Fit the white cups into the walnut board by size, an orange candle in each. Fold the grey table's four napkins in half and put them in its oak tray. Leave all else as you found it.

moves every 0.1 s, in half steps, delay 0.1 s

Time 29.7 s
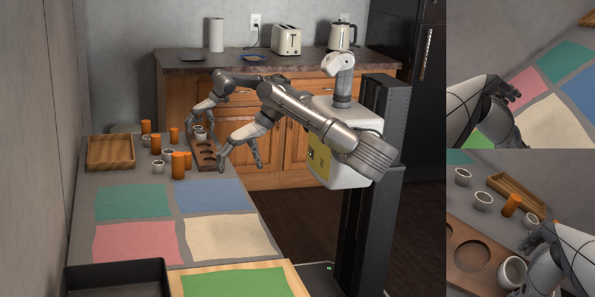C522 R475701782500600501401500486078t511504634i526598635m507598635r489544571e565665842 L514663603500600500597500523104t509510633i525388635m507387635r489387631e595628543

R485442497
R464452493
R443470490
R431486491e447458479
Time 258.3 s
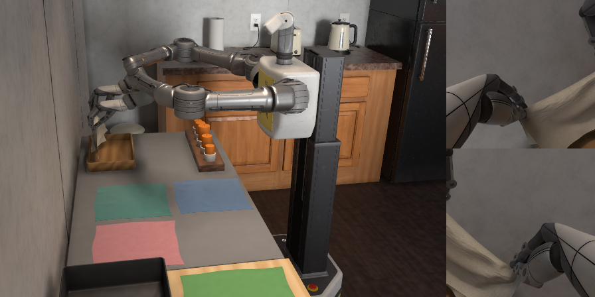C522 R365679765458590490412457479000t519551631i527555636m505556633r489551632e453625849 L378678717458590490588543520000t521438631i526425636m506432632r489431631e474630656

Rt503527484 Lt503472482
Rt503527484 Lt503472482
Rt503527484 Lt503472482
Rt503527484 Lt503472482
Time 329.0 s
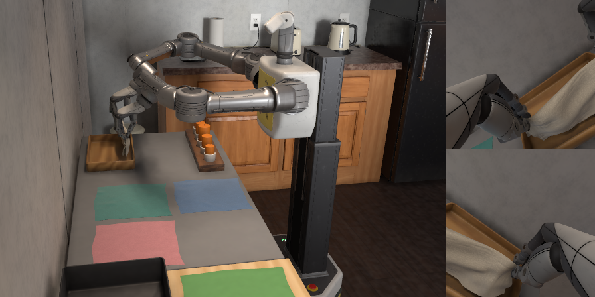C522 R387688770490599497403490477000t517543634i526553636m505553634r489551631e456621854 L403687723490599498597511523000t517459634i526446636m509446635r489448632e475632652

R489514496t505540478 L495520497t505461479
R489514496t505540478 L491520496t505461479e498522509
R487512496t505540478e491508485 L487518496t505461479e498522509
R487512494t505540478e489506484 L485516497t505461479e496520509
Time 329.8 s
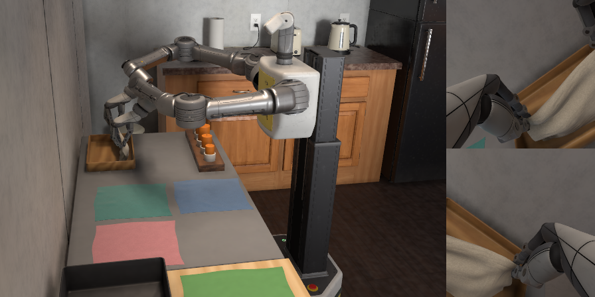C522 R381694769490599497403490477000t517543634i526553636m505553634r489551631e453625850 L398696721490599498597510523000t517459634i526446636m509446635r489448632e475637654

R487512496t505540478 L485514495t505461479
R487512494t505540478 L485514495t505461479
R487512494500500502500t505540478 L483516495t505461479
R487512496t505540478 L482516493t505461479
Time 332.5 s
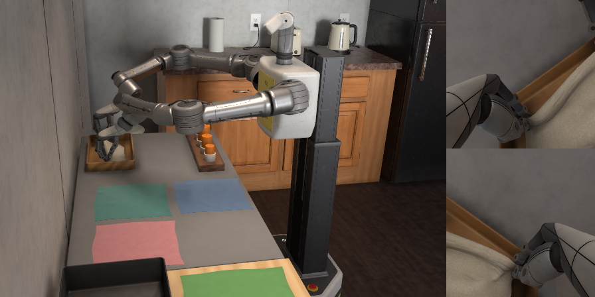C522 R369706767489599497403489477000t517543634i526553636m505553634r489551631e449633842 L384709718490599498597510523000t517459634i526446636m509446635r489448632e473645661

R502506500t505540478 L491504496t505461479
R502506500502500498500t505540478 L491504496t505461479
R502506500t505540478 L491502494t505461479
R502506498t505540478 L491502494t505461479
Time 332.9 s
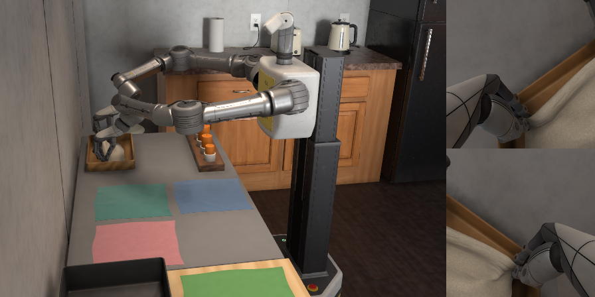C522 R369707767490599497403489477000t517543634i526553636m505553634r489551631e448634841 L382710717490599498597510523000t517459634i526446636m509446635r489448632e472646662

R502506498t505540478 L491502496t505461479
R502506498t505540478 L491502496498498500500t505461479
R502504498t505540478 L495500497t505461479
R502502500t505540478 L497500496t505461479
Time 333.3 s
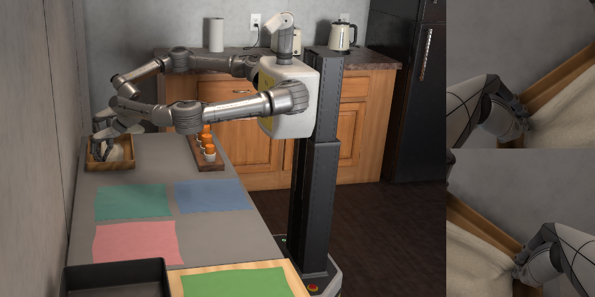C522 R369709766491600498403490477000t517543634i526553636m505553634r489551631e448635841 L379711716490599497597510523000t517459634i526446636m509446635r489448632e472646664

Rt505540478 Lt505461479
Rt505540478 Lt505461479
Rt505540478 Lt505461479
Rt505540478 Lt505461479
Rt505540478 Lt505461480
Rt504534482i494481490m501494496r500503500 Lt504466484i494519491m497510495r500498500
R502498498t501514493i498497497m501506499r500511501 L502496500t501485494i498503497m498498498r500489501
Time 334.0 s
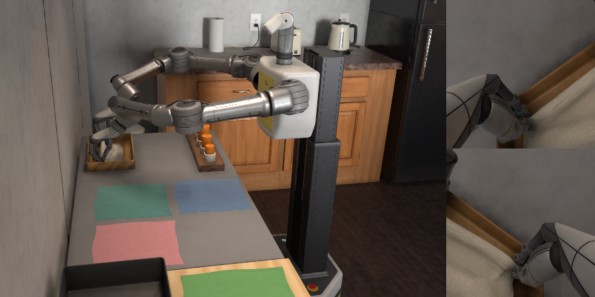C522 R369710767491600498403490477000t517543634i526553636m505553634r489551631e448635841 L378711716490599497597510523000t517459634i526446636m509446635r489448632e472646664

Rt498492499i500516501m501513500r500517501 Lt498507500i500486501m498484501r500482501
Rt497484500i500518501m500518501r500518500 Lt498514500i501481500m499485500r500479501
Rt497480501i499518499m500518501r500512499 Lt497518501i499481499m499483500r500488499
Rt498489501i499509499m500510501r500507499 Lt498511501i499490499m500492500r500494499
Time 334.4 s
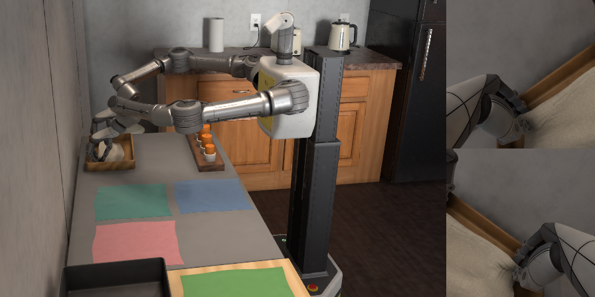C522 R368710766491600498403490477012t517538633i526566636m507565634r489567632e448635840 L378711716490599497597510523013t516463633i526435636m507433636r489431633e472646665

Ri499502500m500503501 Lt499503501i499497500m500497500r500499499
Rt500501500i500499500 Lt500499500i500501500
R502496498t500501500i500499500m500498500
R500496498m500499500 L502496498i500501500
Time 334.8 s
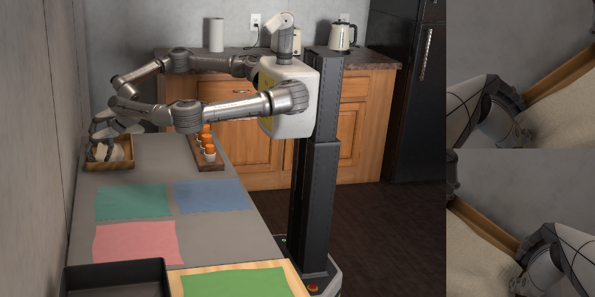C522 R368710766491600498403490477031t515527634i525574635m507575636r489574631e448635840 L378711716490599497597510523031t515473634i525426635m506426635r489426631e472646665

R500496498 L502494498
R500498498
R500498498 L502494498
R500498498
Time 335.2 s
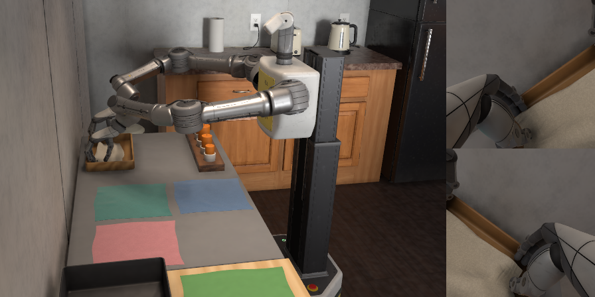C522 R368710766491600498403490477030t515527634i525574635m507574636r489574631e448635840 L378711716490599497597510523030t515472634i525426635m506426635r489426631e472646665

R500498498 L502494500
hold
R502494500 L504494499
R502490500 L504492499
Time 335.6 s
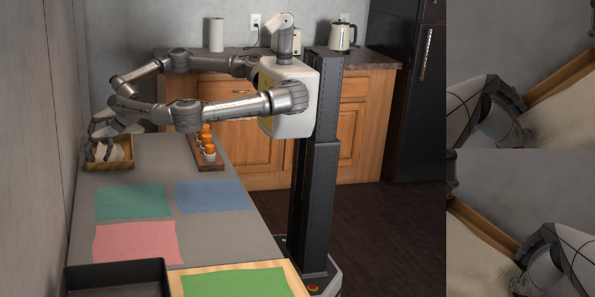C522 R367710766491600498403490477030t515527634i525574635m507574636r489574631e448635839 L377710716490599497597510523030t515472634i525426635m506426635r489426631e471646665

R504484499 L504484499502500500500
R506478499500500498500 L506476499502500498500
R508472500 L508470499
R508470500502500498500 L508468500
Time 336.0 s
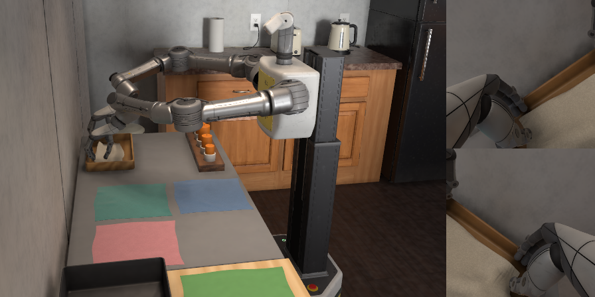C522 R367707766491600498403491477030t515527634i525574635m507574636r489574631e448634840 L378708716491600497597509523030t515472634i525426635m506426635r489426631e471644664

R508468499502500498500 L508468500502500498500
R508468499502500498500 L508468499
R508470500 L506470499502500498500
R506472501502500498500 L506470501500502498500
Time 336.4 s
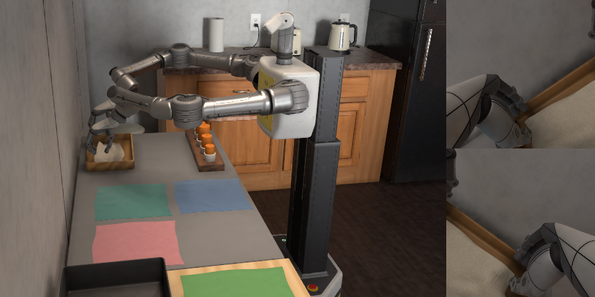C522 R369700766493600499403493477030t515527634i525574635m507574636r489574631e448631841 L379701716492600498597508524030t515472634i525426635m506426635r489426631e472641663

R506476499 L506476501
R506482499500500498500 L506482499500500498500
R504490499 Le499508506
R502494500 L504494497
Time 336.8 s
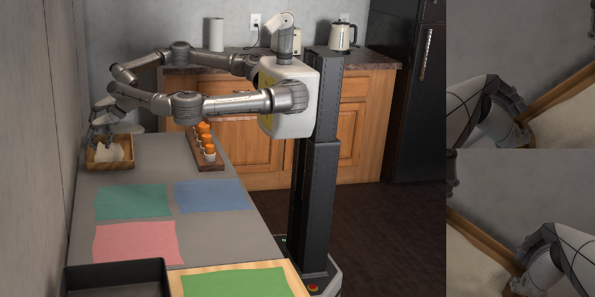C522 R370696767494600499403494477030t515527634i525574635m507574636r489574631e449628842 L380696717494600498597507523030t515472634i525426635m506426635r489426631e471638663

hold
hold
R504498497t500499500i500501500m500501500r500501500 Lt500501500i500499500m500499500r500499500
R507494495t499496500i500504500m500504500r500504500 L507496497t499505500i500496500m500496500r500495500
R510492490t499493500i500508500m500508500r500508500 L513494491t499508500i500492500m500492500r500492500
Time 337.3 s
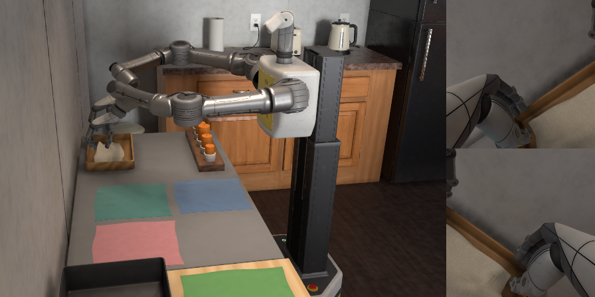C522 R369696767494600499403494477031t515527634i525574635m507574636r489575631e449628842 L380696716494600498597506523030t515472634i525426635m506426635r489426631e472639662

R517490484t498490500i500510500m500510500r500510500 L518490486t498510500i500490500m500490500r500490500
R523488479t498489500i500511500m500511500r500511500 L523488481t498510500i500489500m500489500r500489500
R530484474 L530484476502500498500
R535482469 L535482471r500496500
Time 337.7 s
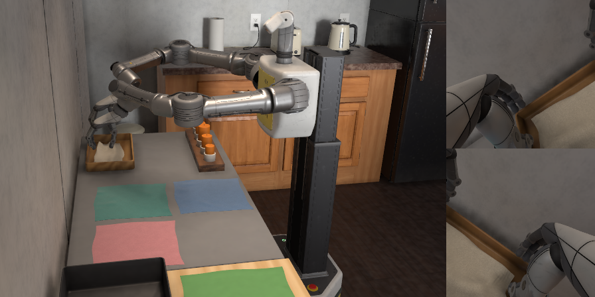C522 R372695764494600499403494477052t513517634i525585635m507585636r489585631e449626841 L383695714494600498597507523052t513483634i525415635m507415635r489415631e473638658

R542478462502500498500 L542478466
R547476458 L547478460t500501500
R554474451 L554474453502500498500
R559472448 L562474450
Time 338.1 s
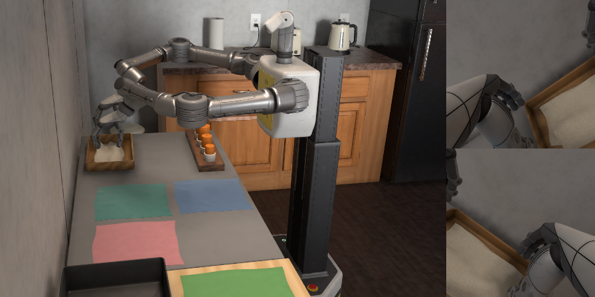C522 R380691757495600499403495477060t512513634i525588635m507589636r489589631e448623839 L391691707494600498597506523059t512487634i525411635m507411635r489411631e477635648

R568476442500500498500 L571478446501500496500
R576482439 L579484442
R584492437502500498500 L584492439
R586498439e490496471 L586496439e560502428
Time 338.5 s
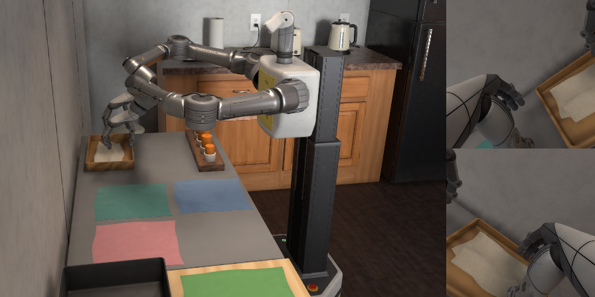C522 R394687745496600499403496477060t512513634i525588635m507589636r489589631e447620834 L405687697495600499597505523060t512487634i525411635m507411635r489411631e486631633

R588500440e487496452 L588500438
R586502441e487492443 L586500441
R586502441502500498500e488494435 L586502441501500496500
R586502441e488502437 L586502441
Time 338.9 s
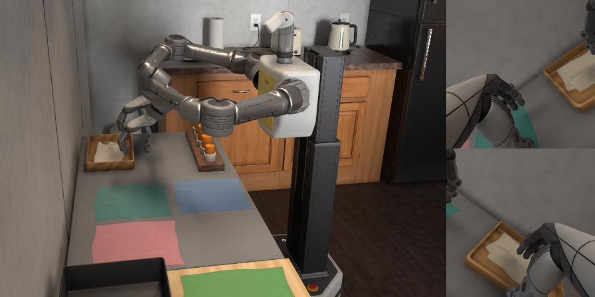C522 R411687733496600499403496478060t512513634i525588635m507589636r489589631e444618824 L423687684495600499597505523060t512487634i525411635m507411635r489411631e500630618

R588500440 L586500441
R588500440500500498500 L588500440
R587502443 L589502442
R587500443 L587502443499500496500
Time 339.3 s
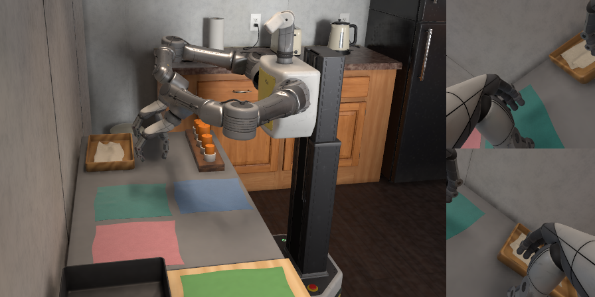C522 R430687720497600500403497478060t512513634i525588635m507589636r489589631e442617810 L441687671496600500597503523060t512487634i525411635m507411635r489411631e517628606

R587500443 L587500443
R587502443 L587500443
R587502443500500498500 L587500443
R587500443 L585500443
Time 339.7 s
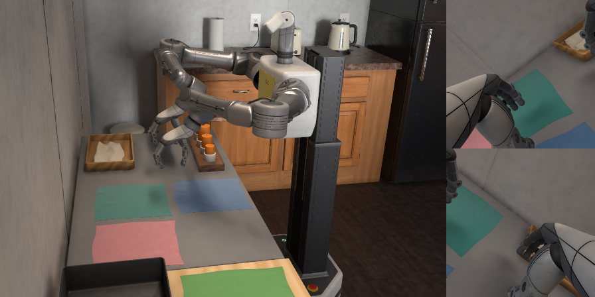C522 R448688707497600500403497478060t512513634i525588635m507589636r489589631e443617792 L459688659498600500597502523060t512487634i525411635m507411635r489411631e539623598

R587500443 L585500443
R585502443 L585502443502500498500
R584512447502498498500 L584510447
R581524454 L580522452500500498500
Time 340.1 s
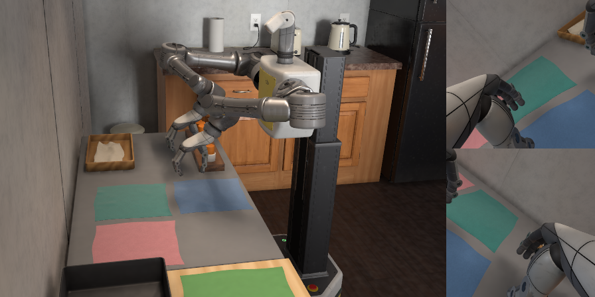C522 R466688695498600500402498478060t512513634i525588635m507589636r489589631e447618772 L477688646498600500597502523060t512487634i525411635m507411635r489411631e565614596

R571540466 L571538464
R559550479 L556550475500500498500
R548554487 L544556486
R539554491 L535554489
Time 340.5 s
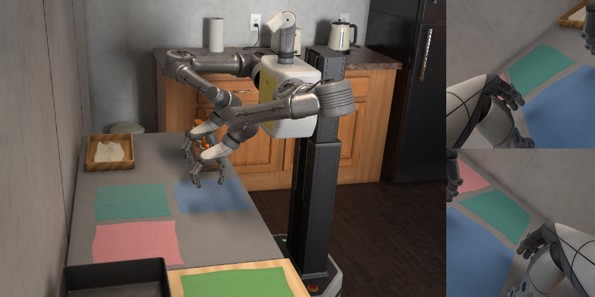C522 R481696687499600501403499477060t512513634i525588635m507589636r489589631e453624757 L491696638499600500597501523060t512487634i525411635m507411635r489411631e581607599

R526550495e512544475 L524550496
R514546499 L512546500
R506540501 L505540503
R502532502 L502532502
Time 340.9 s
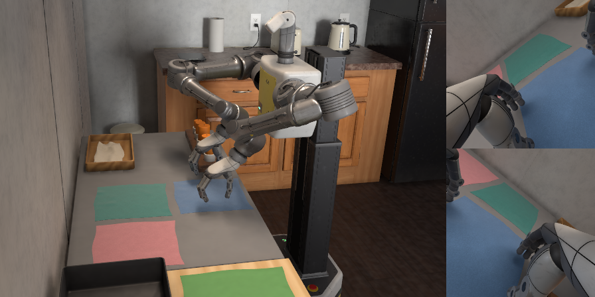C522 R486707685499600500403499477060t512513634i525588635m507589636r489589631e456632751 L496707636499600500597501523060t512487634i525411635m507411635r489411631e580609599

R500522502 L502522502
R501514504 L500512502
R503506504 L501506504
hold
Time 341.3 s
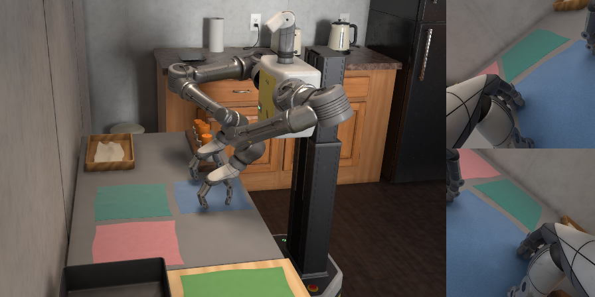C522 R486713685499600500403499477060t512513634i525588635m507589636r489589631e456635751 L497713636499600500597501523060t512487634i525411635m507411635r489411631e578612597

L502498502
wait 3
R499500504 L501498504
R499500506 L499498506
hold
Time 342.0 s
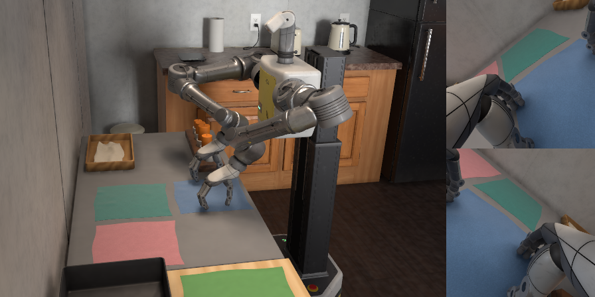C522 R486713685499600500403499477060t512513634i525588635m507589636r489589631e456635751 L497713636499600500597501523060t512487634i525411635m507411635r489411631e577612597

hold
hold
R500500502
R500502502 L500502502
R500506502 L500506502
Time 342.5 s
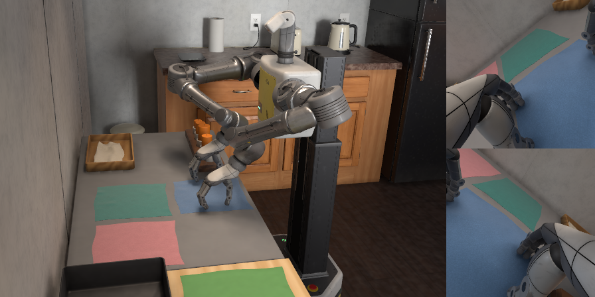C522 R486713685499600500403499477060t512513634i525588635m507589636r489589631e456635751 L496713636499600500597501523060t512487634i525411635m507411635r489411631e577613597

R502508502 L502508502
R502508502 L502508502
R502508502 L501508504
R500506502 L501506504
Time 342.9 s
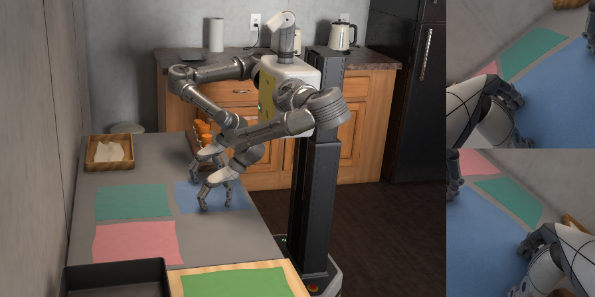C522 R486715685499600500403499477060t512513634i525588635m507589636r489589631e456636751 L496715636499600500597501523060t512487634i525411635m507411635r489411631e576614597

R500506502
L500504502
hold
hold
Rt500503500i500498500m500498500r500498500 Lt500498500i500502500m500501500r500502500
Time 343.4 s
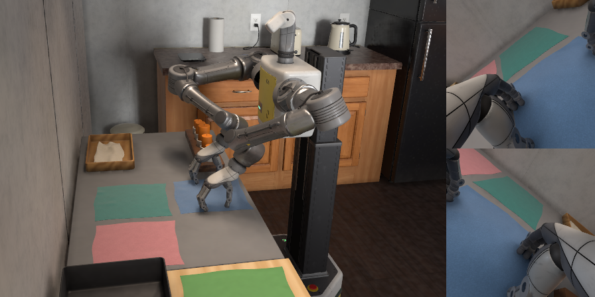C522 R486716685499600500403499477060t512513634i525588635m507589635r489589631e456637751 L496716636499600500597501523060t512487634i525411635m506411635r489411631e576614596

Rt501506500i500495500m500495500r500495500 Lt501495500i500505500m500505500r500505500
L502506502
Ri500495500r500495500 Li500505500r500505500
Rt500501500i500495500m500500501r500495500 Li500505500m500505500r500505500
R502506502i500495500r500495500 Lr500505500
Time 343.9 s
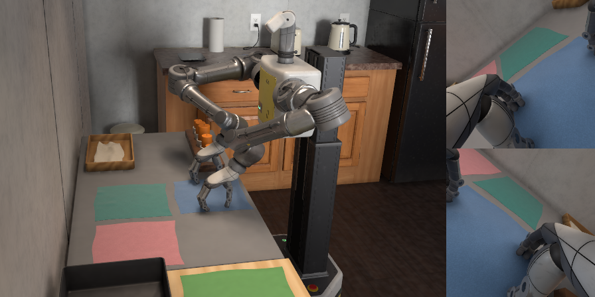C522 R486715685499600500403499477058t512513634i525585635m507588635r489583631e456637751 L496716636499600500597501523057t512487634i525413635m506414635r489417631e576614596

Ri500495500r500495500 Lt500499500i500505500m500505500r500505500
Ri500495500r500495500 Lm500505500r500505500
Ri500494500m500501500r500495500 Lr500505500
Rm500501500r500495500 L503506504i500505500m500505500r500505500
